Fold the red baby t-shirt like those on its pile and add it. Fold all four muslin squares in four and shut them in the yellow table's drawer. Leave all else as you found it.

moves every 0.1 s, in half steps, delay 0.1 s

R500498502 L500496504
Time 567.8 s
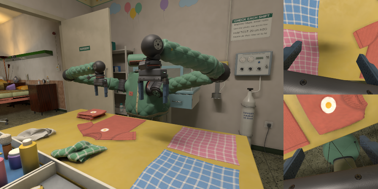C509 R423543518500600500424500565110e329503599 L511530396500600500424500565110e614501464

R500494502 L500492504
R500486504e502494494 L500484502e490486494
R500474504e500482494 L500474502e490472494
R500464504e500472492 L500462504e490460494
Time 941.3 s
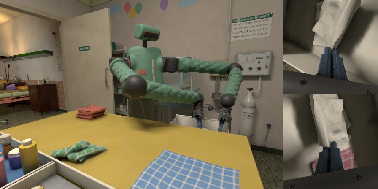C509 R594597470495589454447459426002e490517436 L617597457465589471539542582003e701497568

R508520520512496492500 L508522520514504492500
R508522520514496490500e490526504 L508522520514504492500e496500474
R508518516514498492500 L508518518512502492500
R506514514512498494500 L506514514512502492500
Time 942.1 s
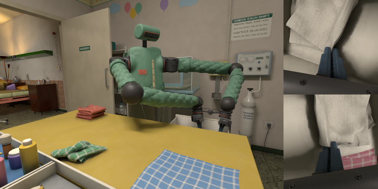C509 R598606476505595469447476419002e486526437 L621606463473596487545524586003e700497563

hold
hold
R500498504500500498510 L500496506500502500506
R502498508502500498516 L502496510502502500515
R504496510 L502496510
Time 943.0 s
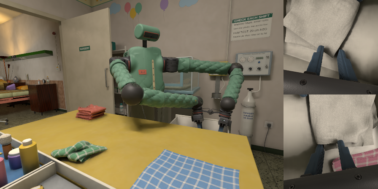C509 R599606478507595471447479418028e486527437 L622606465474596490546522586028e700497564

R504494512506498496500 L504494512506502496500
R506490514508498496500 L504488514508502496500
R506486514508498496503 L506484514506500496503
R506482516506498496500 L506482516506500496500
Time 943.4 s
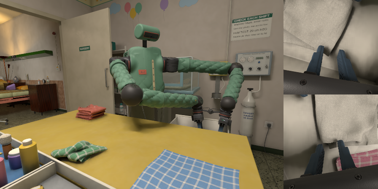C509 R600605480509596475447484417028e485528438 L623605467476597494548517586028e700497564

R504480516504498496500 L506482516506502496500
R500470510506498496500 L502472510506502496500
R496462504506498496500e488488492 L496460504506502496500
R494454502506498496500e488482490 L492454502508500496500
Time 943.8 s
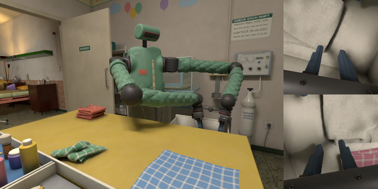C509 R601601483512597479448489415031e484528437 L624601470479598498549512586031e701495565

R494456502506500496500e490486492 L492456502506500496500
R494472502504500498500 L494472502504500498500
hold
hold
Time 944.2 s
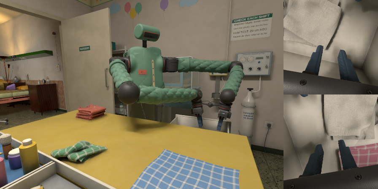C509 R600593483515598483448493415031e481525435 L623593470481598502549507587031e701493565

hold
hold
L498496502
R494494502 L496496500500498500500
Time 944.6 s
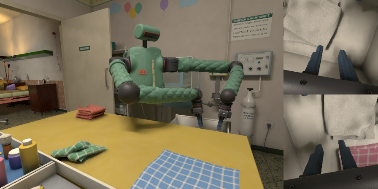C509 R600594483514598483449493415031e481525435 L623593470481598503549507587031e701493565

R488494504 L494494498500490498500
R482492508502500500500 L490492496502480498500
R474490512504500500500 L486490494502472498500
R468488512504500500500 L484488492502468498503
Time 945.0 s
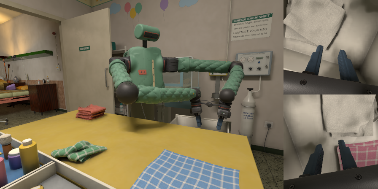C509 R598593484514598484448494415031e480525435 L622593469482598502540506591031e701493564

R468490512 L482488490502468498500e496496476
R468492510502500502500 L482490490502466500500
R470492510504498502500 L482492488502466500500
R472494508 L484496490502464500500
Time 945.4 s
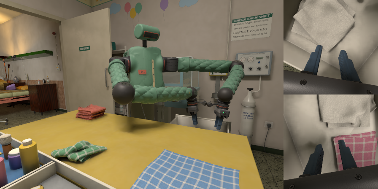C509 R592591486514598486449495414031e475525434 L619591467482598499517504598034e700493561

R474494508502500500500 L484494488502466500500
R476496506502500500500 L484496488500466500503
R476498506504500500500 L484496486500466500500
R476498504504500502500 L484498486500466500500
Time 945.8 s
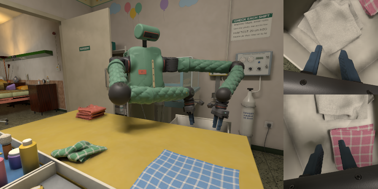C509 R587591488514598489449497414031e470525433 L616591464483598495492504600037e700494559

R476498504 L484498484500466500500
R478498504502500500500 L484498484500466500500
R478500504502500500500e482498496 L484498484500466500500
R478500502502500502500 L484498484498466498500
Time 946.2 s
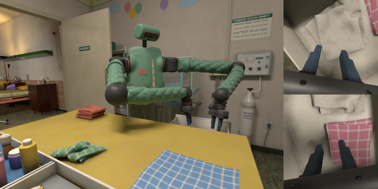C509 R582591488513599491449499414031e466526433 L613591460485598492467503595037e699495556

R478500500502500502500 L484498484498466498503e494502472
R478500500504500502500 L484500484500466500500
R480500500 L482500482500466500500
R482500500 L482500482500466500500
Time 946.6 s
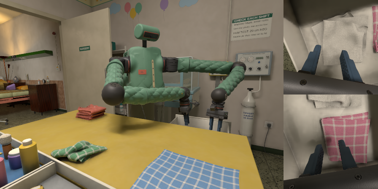C509 R578591488512599493449500414031e462525432 L610592457488598488445504584040e698496551

R482502498502500502500 L482500480500466500500
R484506496 L482506480498466500500
R484514496502500504500 L478518478496466500500
R486520498 L480526480496468500500
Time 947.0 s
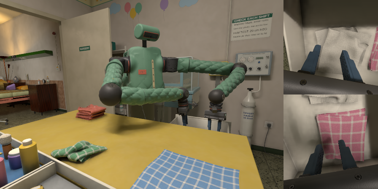C509 R575593487511599494449500414031e459526432 L606593452491598484426504567040e696498546

R488522498502500504500 L482528482496472502500
R490518498 L486524486496480502500e486516470
R494512498 L490518490496486500500
R496506500 L494508494496490498500
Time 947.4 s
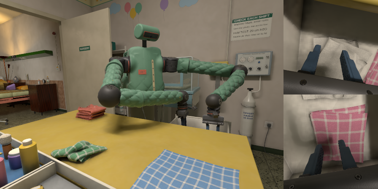C509 R573598486508600495449500414031e457528433 L603599448493598481415505553040e694502540

hold
L496496500500500500500
L498496500
R498498500
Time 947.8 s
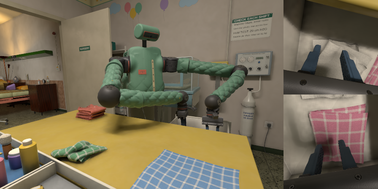C509 R573598486508600495449500414031e457528433 L603600448494598479414506550040e693503539

hold
hold
hold
R498498500
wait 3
L500506500502500500494
L502514500504498500488
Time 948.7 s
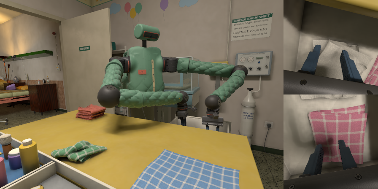C509 R573599486508600495449500414031e457528433 L603600448494598479414505550040e693503539

L504518500506498500500
L504518498
L502518498502500500500
L498518502
